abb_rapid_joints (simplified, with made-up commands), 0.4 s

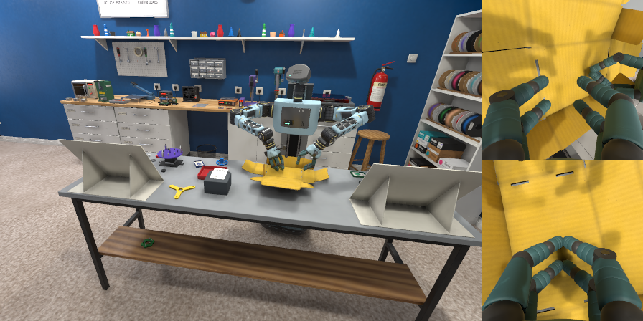R joints 87 35 -95 92 100 -58 62, 514 -30 27, 8 47 -88, 99 -16 0, 0, tips 19 -5 131, 19 7 132, -19 5 131, -19 -6 131. L joints 111 43 -121 96 130 -49 121, 514 94 71, 6 -54 -84, -6 -84 53, 35, tips 19 26 131, 19 -26 131, -19 -24 131, -19 24 132. Torso joints 543. Base. Camera 1760 104 637, -87 -26 -42, -30 96 2
T_ROB_R: MoveAbsJ [87.4,35.3,-95.3,92.5,100.2,-57.7,62.1], v10, fine, tool0;
T_ROB_R: g_MoveTo 0.0;
T_ROB_R: Set_thumb [18.7,-5.2,131.1];
T_ROB_R: Set_index [18.6,7.0,131.6];
T_ROB_R: Set_middle [-18.6,5.5,130.7];
T_ROB_R: Set_ring [-18.6,-6.2,130.6];
T_ROB_L: MoveAbsJ [111.5,43.2,-120.8,95.8,130.0,-49.0,121.2], v10, fine, tool0;
T_ROB_L: g_MoveTo 35.1;
T_ROB_L: Set_thumb [18.5,25.7,131.4];
T_ROB_L: Set_index [18.6,-25.6,131.1];
T_ROB_L: Set_middle [-18.6,-24.2,130.8];
T_ROB_L: Set_ring [-18.6,23.6,131.6];
Set_torso [543.0];
Set_base [0.0,0.0,0.0];

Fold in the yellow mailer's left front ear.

T_ROB_R: MoveAbsJ [86.2,34.7,-95.6,91.3,100.2,-57.1,61.3], v20, fine, tool0;
T_ROB_R: Set_thumb [18.7,-2.4,129.1];
T_ROB_R: Set_index [18.6,1.8,128.4];
T_ROB_R: Set_middle [-18.6,1.9,129.0];
T_ROB_R: Set_ring [-18.6,-3.0,129.2];
T_ROB_L: MoveAbsJ [111.2,65.2,-117.9,113.4,119.8,-42.7,90.6], v300, fine, tool0;
T_ROB_L: g_MoveTo 29.2;
T_ROB_L: Set_thumb [18.5,22.7,131.4];
T_ROB_L: Set_index [18.6,-22.6,131.1];
T_ROB_L: Set_middle [-18.6,-21.4,130.8];
T_ROB_L: Set_ring [-18.6,22.5,130.8];
Set_torso [541.9];
